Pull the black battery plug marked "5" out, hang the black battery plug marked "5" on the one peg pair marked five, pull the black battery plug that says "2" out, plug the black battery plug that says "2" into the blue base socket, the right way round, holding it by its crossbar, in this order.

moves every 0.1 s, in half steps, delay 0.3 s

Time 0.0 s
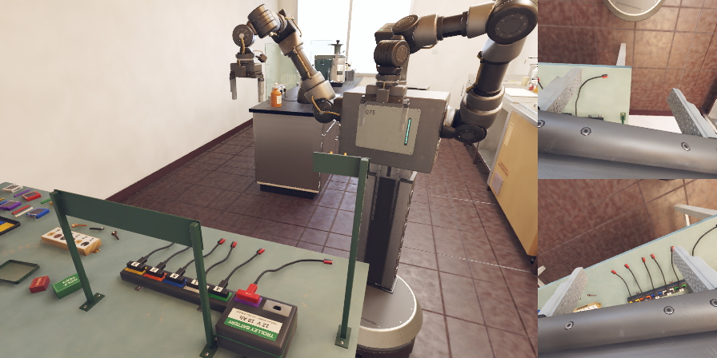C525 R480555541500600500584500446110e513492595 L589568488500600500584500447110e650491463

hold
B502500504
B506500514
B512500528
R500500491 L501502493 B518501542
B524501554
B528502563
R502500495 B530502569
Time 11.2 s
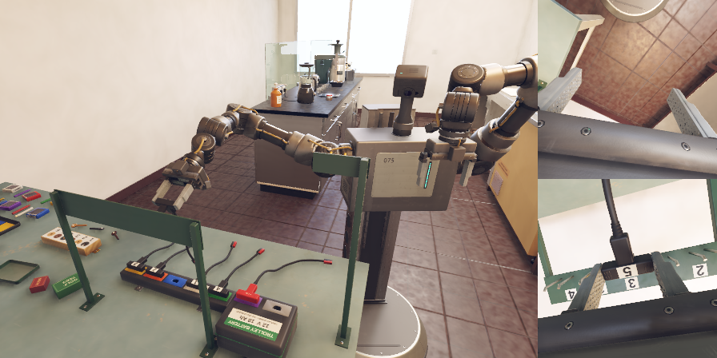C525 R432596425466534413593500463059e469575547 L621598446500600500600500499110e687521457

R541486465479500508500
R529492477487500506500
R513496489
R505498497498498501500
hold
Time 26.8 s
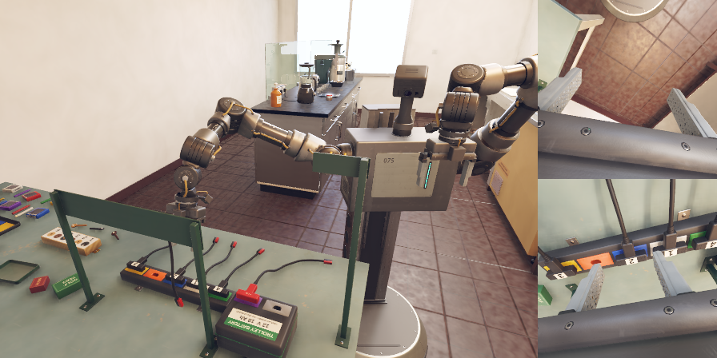C525 R434645440489595470593499464063e465563517 L621598446500600500600500499110e686521457

done
